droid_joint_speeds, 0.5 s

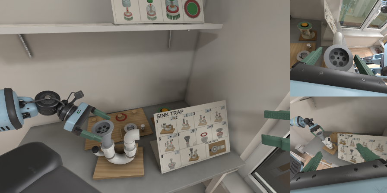R joints 63 49 -27 117 -76 66 -18, 443 -138 422, 23 89 -40, 96 -27 -4, 110. L joints 84 103 -85 124 -39 45 -72, 342 343 277, 35 -76 -55, -90 -43 1, 102. Torso joints 500. Base. Camera 117 40 645, 75 38 -55, 45 -89 0

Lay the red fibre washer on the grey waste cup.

[0.00, -0.01, 0.00, -0.01, 0.00, 0.00, -0.01, 0.00, 0.01, 0.11, 0.19, -0.37, 0.06, 0.28, 0.08, 0.08, 0.000, 0.000, 0.000, 0.000]
